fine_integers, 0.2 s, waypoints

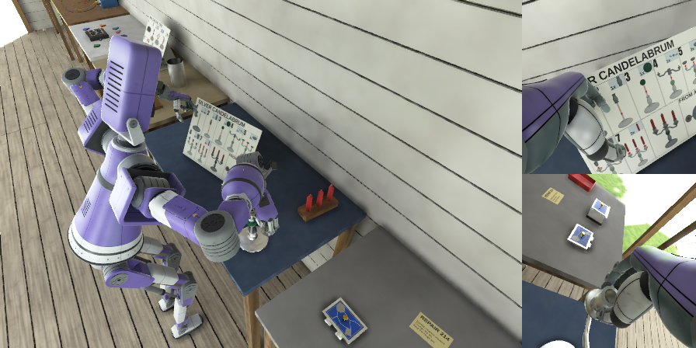R 347 -402 202, 0 0 -100, -18 -98 0, 25, tips 15 27 124, 23 67 125, 5 66 125, -10 43 56. L 381 265 252, 4 -34 -94, -100 -9 -1, 37, tips 15 -11 124, 15 -82 125, 6 -44 74, -10 -40 66. Base. Camera -16 -898 1035, 40 59 -70, 82 -57 -1
34750,-40203,20163,-31260,2902,22,2451,1538,2685,12411,2347,6695,12517,532,6577,12478,-999,4299,5572,38131,26493,25211,21292,-19508,3839,3686,1515,-1100,12391,1549,-8195,12547,640,-4375,7426,-998,-3991,6581,0,0,0

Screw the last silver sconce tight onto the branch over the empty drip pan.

34781,-40219,20159,-31139,-4346,-89,2667,1438,2585,12411,2347,6895,12517,532,6777,12478,-995,4221,5645,38103,26444,25206,21296,-19511,3838,3688,1512,-1107,12392,1550,-8211,12548,642,-4381,7381,-1003,-4052,6503,-19,2,2
